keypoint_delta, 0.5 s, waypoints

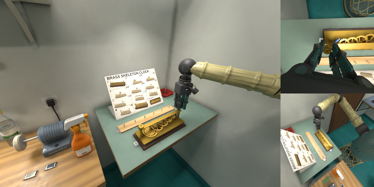R 241 368 557, 0 100 -1, -97 0 -24, 24. Base. Camera 1350, 0 46 89, 100 0 0

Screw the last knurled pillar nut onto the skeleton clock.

R500503500492501497508501501 B500500500
